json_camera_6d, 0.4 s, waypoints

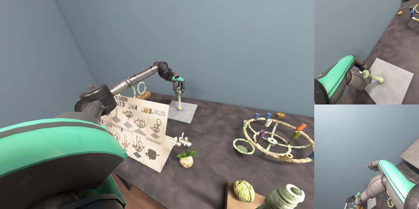R 426 -63 -44, -58 -43 69, 81 -40 43, 96, tips 15 -12 123, 21 106 124, 4 106 125, -13 107 122, -28 104 102. L 139 -72 710, 14 81 57, -83 41 -37, 7, tips 17 -35 123, 23 -57 125, 6 -59 125, -10 -41 57, -21 -40 52. Base. Head 48 28. Camera 523, -15 -81 -57
{"right": {"position": [0.426, -0.063, -0.044], "rotation": [-0.086, -0.810, -0.580, 0.812, -0.395, 0.430], "gripper": 0.096, "thumb": [0.015, -0.012, 0.123], "index": [0.021, 0.106, 0.124], "middle": [0.004, 0.106, 0.125], "ring": [-0.013, 0.107, 0.122], "little": [-0.028, 0.104, 0.102]}, "left": {"position": [0.139, -0.072, 0.710], "rotation": [0.532, 0.426, -0.732, -0.835, 0.410, -0.368], "gripper": 0.007, "thumb": [0.017, -0.035, 0.123], "index": [0.023, -0.057, 0.125], "middle": [0.006, -0.059, 0.125], "ring": [-0.010, -0.041, 0.057], "little": [-0.021, -0.040, 0.052]}, "base": [0.000, 0.000, 0.000], "head": [0.843, 0.481]}

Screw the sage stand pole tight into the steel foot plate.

{"right": {"position": [0.426, -0.063, -0.045], "rotation": [-0.087, -0.810, -0.581, 0.811, -0.396, 0.430], "gripper": 0.096, "thumb": [0.015, -0.012, 0.123], "index": [0.021, 0.106, 0.124], "middle": [0.004, 0.106, 0.125], "ring": [-0.013, 0.107, 0.122], "little": [-0.028, 0.104, 0.102]}, "left": {"position": [0.137, -0.073, 0.708], "rotation": [0.026, 0.574, -0.819, -0.988, 0.141, 0.067], "gripper": 0.000, "thumb": [0.016, -0.050, 0.118], "index": [0.022, -0.049, 0.122], "middle": [0.005, -0.050, 0.121], "ring": [-0.010, -0.042, 0.056], "little": [-0.021, -0.041, 0.051]}, "base": [0.000, 0.000, 0.000], "head": [0.842, 0.480]}
